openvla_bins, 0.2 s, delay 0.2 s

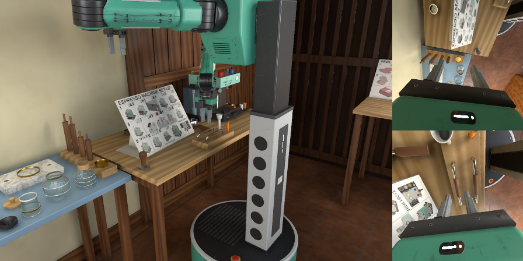R 52 -56 1595, 1 94 35, 77 21 -61, 32. L -345 -347 1341, 2 93 36, 78 21 -59, 64. Base. Camera 628, -2 -94 -35

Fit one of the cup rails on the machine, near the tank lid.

129 139 133 127 127 127 73 128 128 128 128 128 128 149 128 128 128
